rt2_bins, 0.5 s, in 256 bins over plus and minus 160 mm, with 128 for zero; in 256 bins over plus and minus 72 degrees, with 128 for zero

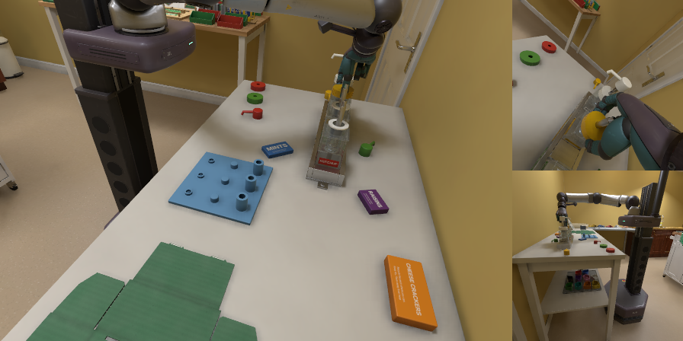R 622 68 997, 0 -1 -100, -8 100 -1, 49, tips 15 15 124, 25 79 125, 6 80 125, -10 41 58, -22 41 53. Base. Camera 582 -709 1289, -18 76 -63, 96 28 7

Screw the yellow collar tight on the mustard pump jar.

0 127 129 126 127 128 46 164 128 128 128 128 128 128 128 128 128 128 129 126 128 129 127 128 128 128
